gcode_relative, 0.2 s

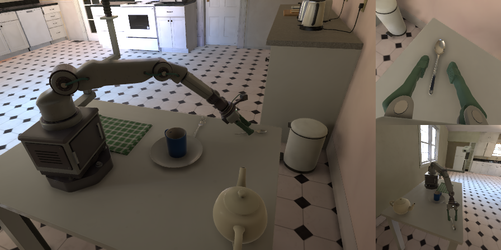R 623 296 34, 70 11 -71, 16 -99 0, 42. Camera 540 -561 601, -17 82 -55, 98 18 -5

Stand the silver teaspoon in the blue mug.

G91 G1 X3.7 Y0.7 Z-9.9 A0.0 B0.0 C0.0 S31.5
